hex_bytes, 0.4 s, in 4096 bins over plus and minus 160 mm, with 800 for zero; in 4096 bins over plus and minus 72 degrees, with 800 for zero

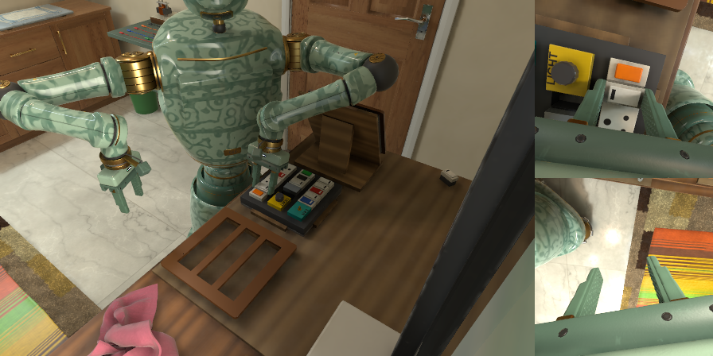R -356 629 675, 1 100 0, -27 0 -96, 57. L -17 676 779, -14 97 -20, -80 1 60, 45. Base. Camera 740, -1 64 77, 100 1 0

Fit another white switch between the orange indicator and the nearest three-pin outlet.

8008008008008008007C07DE80187F800800800AED800800800
